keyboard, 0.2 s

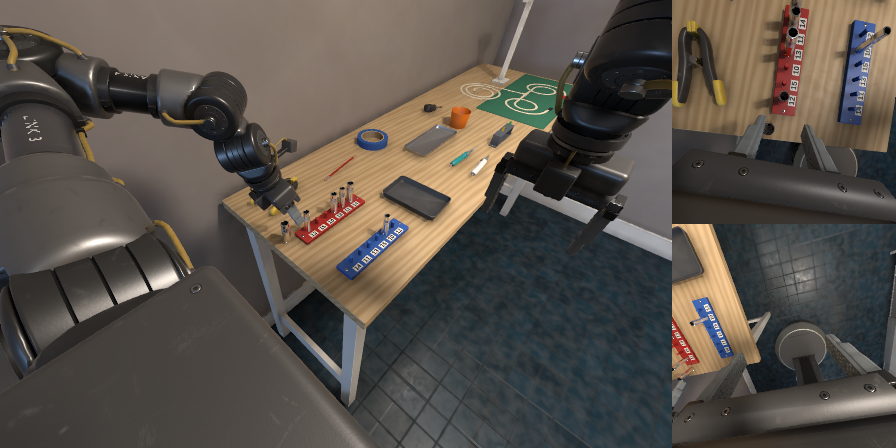R 279 306 304, 0 100 0, 72 0 -70, 110. L -103 466 497, 26 94 23, 66 0 -75, 50. Camera 572, 0 71 70, 100 0 0

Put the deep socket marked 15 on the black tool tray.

L> a14 s1 q1
